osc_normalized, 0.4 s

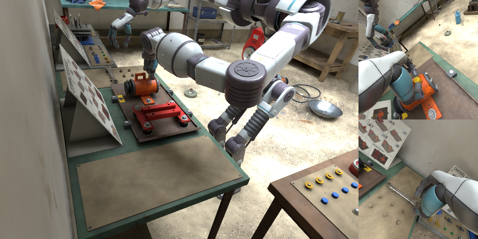R 647 -460 175, 0 0 -100, 100 8 0, 32, tips 21 32 153, 33 84 155, 9 84 154. L 586 -140 109, 0 0 -100, 14 99 0, 10, tips 25 -36 133, 26 -76 136, 9 -55 81. Base. Camera 979 856 608, -42 -70 -57, -89 44 12

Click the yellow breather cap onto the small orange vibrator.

[0.000, 0.000, 0.000, 0.000, 0.000, 0.000, 0.46, 0.000, 0.000, 0.000, 0.000, 0.000, 0.000, 0.000, 0.000, 0.000, 0.000, 0.000, 0.000, 0.000, 0.000, 0.000, 0.73, 0.000, 0.026, 0.001, -0.007, -0.039, 0.001, 0.000, 0.006, 0.013, 0.000, 0.000, 0.000]
